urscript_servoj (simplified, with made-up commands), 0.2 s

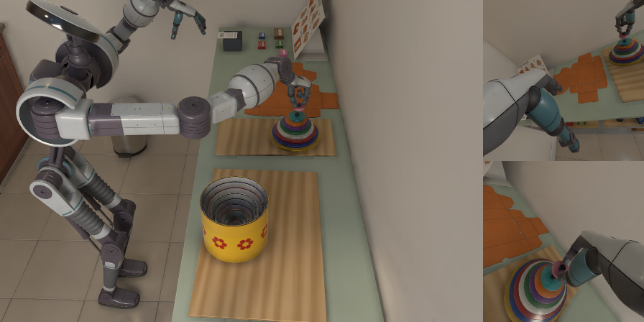R joints 108 -2 -85 52 67 -58 29, 912 250 197, 0 1 -100, 87 48 0, 7, tips 21 46 154, 22 92 155, 9 56 78. L joints 1 65 64 135 71 -109 37, 403 555 370, 0 0 -100, -92 -38 0, 119, tips 21 14 152, 30 -130 154, 6 -130 154. Torso joints 491. Base. Camera 796 -1473 1373, -6 75 -66, 100 6 -2
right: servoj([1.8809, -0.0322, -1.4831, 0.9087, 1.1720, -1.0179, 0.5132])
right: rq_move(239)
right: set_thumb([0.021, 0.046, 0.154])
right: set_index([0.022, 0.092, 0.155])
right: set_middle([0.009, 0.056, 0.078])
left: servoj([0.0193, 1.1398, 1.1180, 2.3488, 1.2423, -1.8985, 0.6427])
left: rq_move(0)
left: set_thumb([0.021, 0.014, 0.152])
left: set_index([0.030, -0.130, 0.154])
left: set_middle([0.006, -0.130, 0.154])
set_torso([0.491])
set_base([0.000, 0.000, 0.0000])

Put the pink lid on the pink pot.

right: servoj([1.8925, -0.0069, -1.4748, 0.9498, 1.1723, -1.0378, 0.5248])
right: rq_move(255)
right: set_thumb([0.022, 0.054, 0.151])
right: set_index([0.023, 0.083, 0.153])
right: set_middle([0.009, 0.055, 0.079])
left: servoj([0.0194, 1.1400, 1.1184, 2.3505, 1.2428, -1.8994, 0.6442])
